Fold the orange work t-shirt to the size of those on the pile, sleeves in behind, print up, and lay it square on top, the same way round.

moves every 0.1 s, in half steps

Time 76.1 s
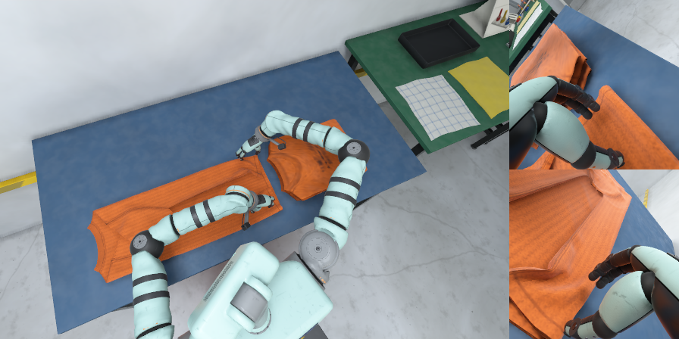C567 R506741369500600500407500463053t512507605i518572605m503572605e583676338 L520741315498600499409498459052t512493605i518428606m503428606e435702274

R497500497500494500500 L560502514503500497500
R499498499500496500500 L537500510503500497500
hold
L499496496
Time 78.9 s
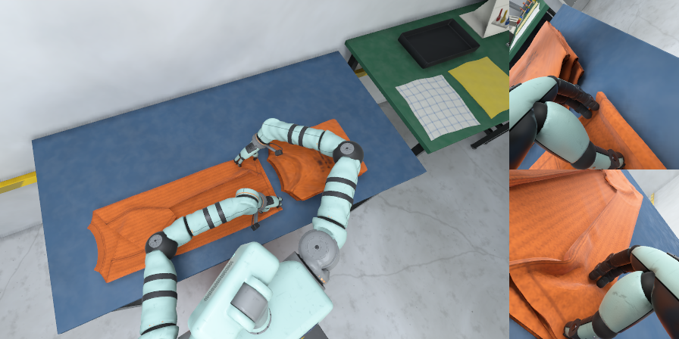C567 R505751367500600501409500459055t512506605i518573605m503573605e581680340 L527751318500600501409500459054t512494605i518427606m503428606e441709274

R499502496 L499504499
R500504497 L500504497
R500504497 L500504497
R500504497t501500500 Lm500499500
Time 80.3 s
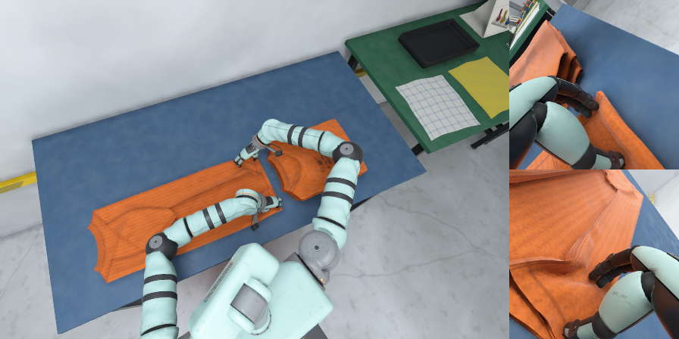C567 R505752367499600501409500460055t513505604i518572605m504572605e581681340 L527752318501600501409501459055t513495604i518427605m504427605e442710274

R497504497t501516499i499489500m500494500 Lt501485500i500511500m500506500
Rt502527496i499483498m500491499 L496502496t502476497i499516499m500509499
R500504497t502530493i499480496m500488498 Lt502472494i499519497m500511498
R497504497t502521494i500483496m500489498 L496504498t501479495m500510499
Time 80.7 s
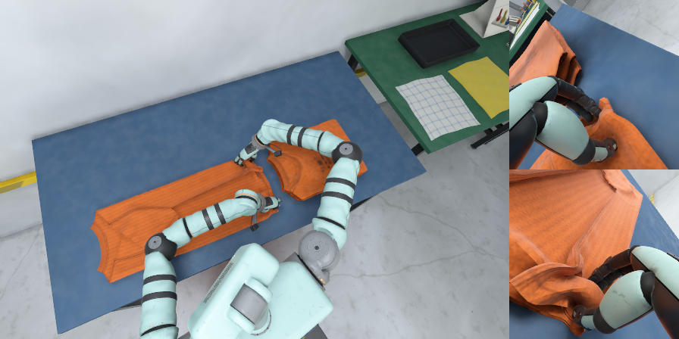C567 R504752367500600501409500459021t514527602i517558604m503563604e580681340 L527752317500600501409501459024t514475602i517442604m504436604e441710273

Rt500507499i500492499m500492500 Lt500491498i500509499m500508500
R499502496t499497502i500498501 L496502496t500501501i500503500m500504501
R499502496t499496502m500498501 Lt500503502i500501501
Rt499493502i500503501m500501501 L496504496t500507502i500497501m500499501
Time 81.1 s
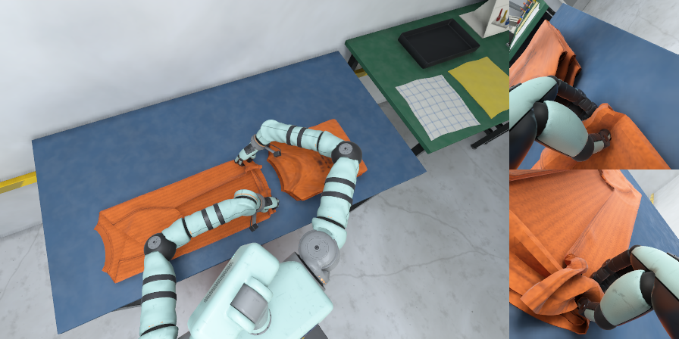C567 R503752366499600501409500460010t514531602i517552603m503556603e580681340 L526752317501600501409501459012t514470602i517447603m504443604e440710273

R500504497t499490503i501506502m500503502 Lt499509503i501495502
R497504497t499489503i501508502 L496506496t499510502i501494501m500498501
R497506497t499493502i501505502m500501502 Lt499504501i501496501m500498501
Rt499494501i500505501 L494506497t500498500i500500501m500500501
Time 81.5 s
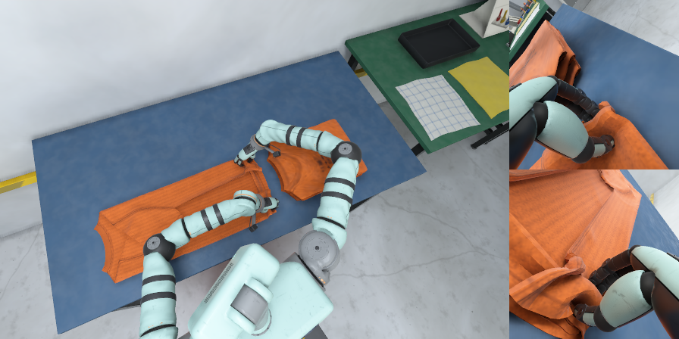C567 R503752366499600501409500460019t513524604i518555605m503557605e580681340 L526752317501600501409501459021t513476603i518444604m504441604e440710273

R500506497499500499500t500498501i500502501 Lt501491499i500505500m500503500
R499506499t500505499i500499500m500499500 L496506498t502483495i500511497m500506499
R497506497t501514497i500494498m500497499 L494504497t503476490i499516494m500509497
Rt502523492i499488496m500494498 Lt502479490i499515494m500508497
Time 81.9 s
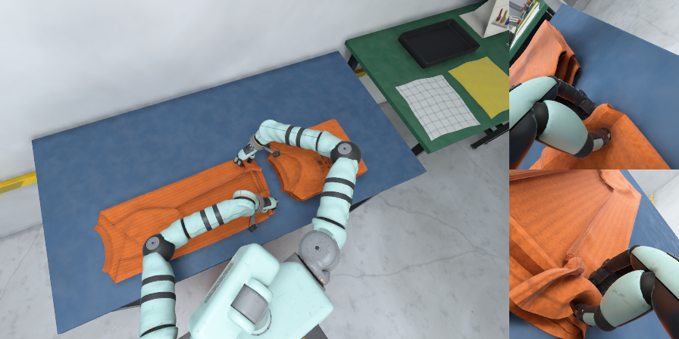C567 R502752366500600500409500460014t513527603i518553604m503555604e579681341 L525752317501600501409501459008t514467602i518449604m504445604e439711273

R497504497t503525489i499485494m500493497 L496504496t502481491m500507498
Ri499487495m500493498 Lt502481491i500514495
R499502496t503520491 L496504498t503480491m500506499
Ri500487496 L494504497i500515494m500507498
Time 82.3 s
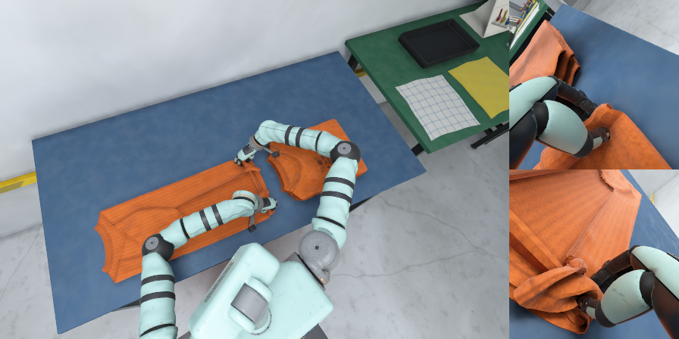C567 R502752366500600500409500460004t513534602i517549603m503551603e579681341 L525752316501600501409501459006t514466602i518449604m503447604e439711273

R497504497t503520490i500486495m501494498 Lt503479490i499516494
R496504496t503521490m501493498 L494504497m501508498
Rt503522489i500485494
Rm500493498 L496506498
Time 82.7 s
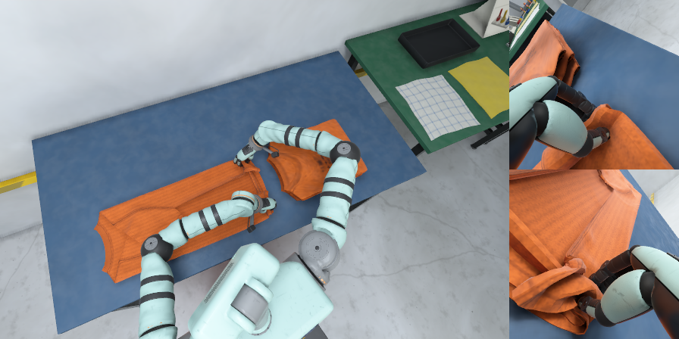C567 R501752365500600500409500460004t514533602i519548604m504551604e579681341 L524752316501600501409501459006t513467602i516449604m504448604e438711273

Ri499485494m500493498 Lt503478489i501517493
Rt502523489m500492498 L497504497
R500506497
Lm500508497
Rt503524488i500485493 Lt502477489i498516494
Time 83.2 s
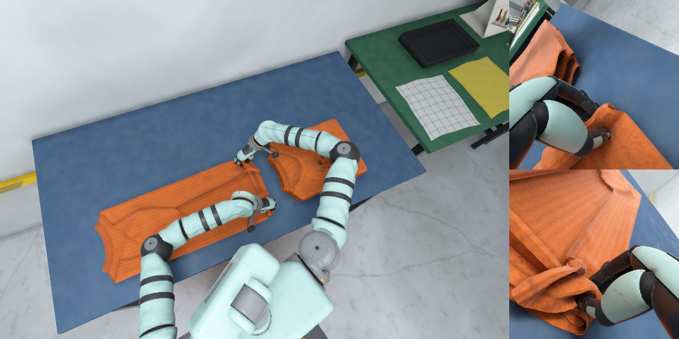C567 R501752365500600500409500460004t513533603i517548604m503550604e579681341 L524752316501600501409501459005t514467602i519450604m504448604e438711272

Rm501492497
hold
R500506497i497485494 Li499517493
Ri496486494
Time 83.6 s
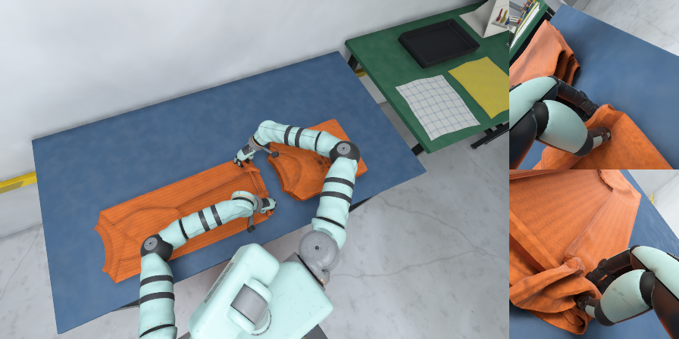C567 R501752366500600501408500460004t514533603i521547604m504550604e579681341 L524752316501600501409501459005t514467603i518450604m504448604e438711273

hold
Lt502476488m500508497
hold
R500502497i497485493 L497502497
R499498496500500497500 L497496497500502500500
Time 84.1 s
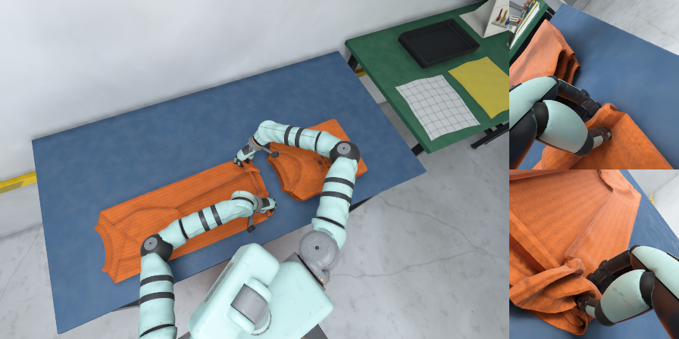C567 R501752365500600500409500460004t514533603i520548604m504550604e579681341 L524752316501600501409501459005t514467603i521451604m504448604e438710273

R496490496 L496490496
R495482494 L492484494500500497500m500508497
R493476493502500496500 L490478493
R490474493 L489472491500500497500
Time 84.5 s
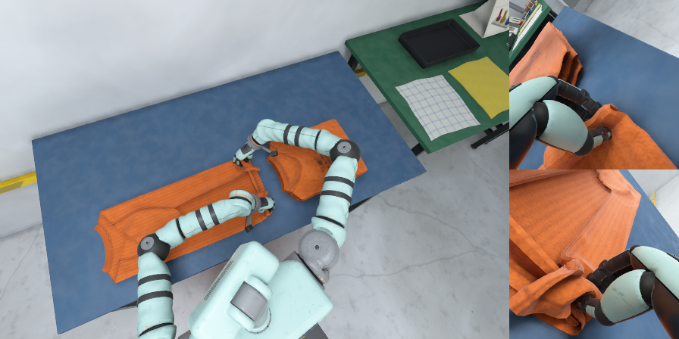C567 R500749365502600501409502460004t514533603i520547604m504550604e578679341 L522750316502600501409502459005t515467603i521451605m504449604e436709272

R487470493500500497500t502525488 L489470491502500496500m500508497
R487468493500500497500 L486470491502500496500
R483466491502500496500 L482466490
R478462488m500491496 L476460487502500496500i496517493
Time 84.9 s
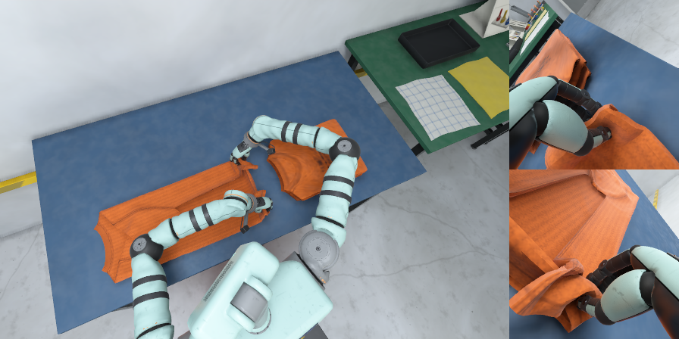C567 R498743364505600501409505460003t514533603i520547604m504550605e577676341 L519743314504600502409505459005t515467603i521451605m504449605e431706271

R472456485503498497500 L474458484503500494500
R468454484502500496500 L469456482502502496500t502475488
R467452482502500496500i497484493 L467452482502502496500m500509496
R462452481502500496500e467476503 L465452481502500496500
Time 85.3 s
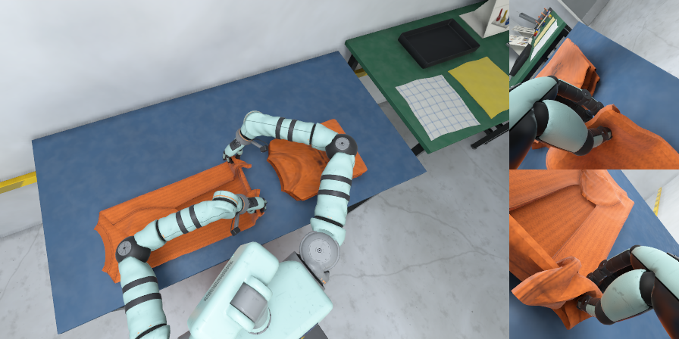C567 R491733361507600503409508460003t514533603i521547604m504550605e573672341 L513733311508600504409509460005t515467603i522452605m504448605e423702269

R461452479t502526487e466472502 L462450481502500496500t502474487
R462450481503500497500i493487494m500490496e466476502 L462450481500500494500i494517492
R462452481502500496500 L465454481500500494500
R462454481502500496500 L465456481502500496500
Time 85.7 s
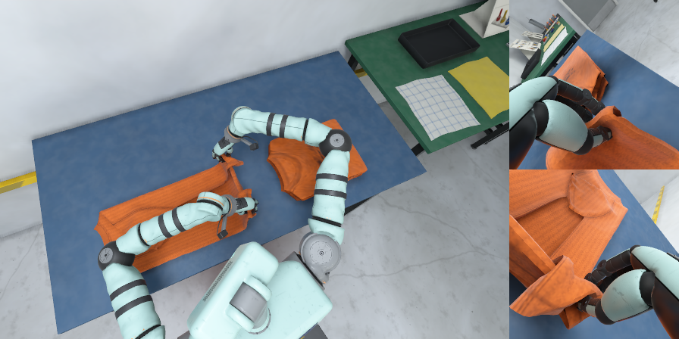C567 R482723357510599504409511460003t513533604i519547604m504550605e566666341 L505723307512599505409513460004t515467604i524453605m504448605e415698265

R464456482i497485493 L465456481502502496500i493516493m499510496
R465456481501500499500 L465456481502502496500i493515493
R467458482502500496500m500490496 L465458481502500496500m500510496
R467462482i501484493 L467462482502500496500i494516493
